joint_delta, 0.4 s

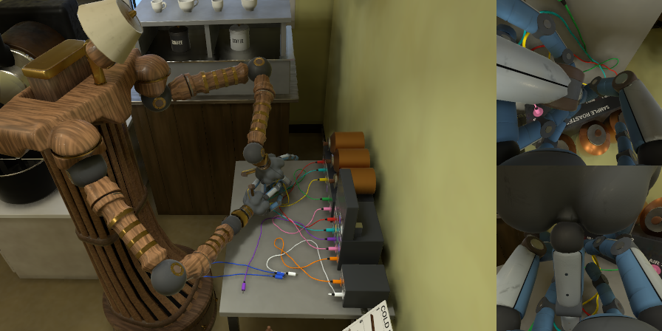R joints 32 63 -120 105 -83 -31 -86, 605 222 137, 40 91 9, 68 -23 -70, 34, tips 0 -25 179, 26 0 179, 0 29 179, -25 0 179. L joints 39 97 -110 122 67 -97 58, 618 255 140, 25 49 -84, -89 46 0, 5, tips 0 12 161, 121 0 175, -3 -13 162, -116 0 177. Torso joints 352. Base. Camera 950 -1029 1328, -27 72 -64, 95 31 -5

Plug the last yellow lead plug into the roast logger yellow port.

R492498507496509502493485t500508500i491500500m500492500r509500500 L500500500500500500500495t500478478i500500500m503534464 B500500500
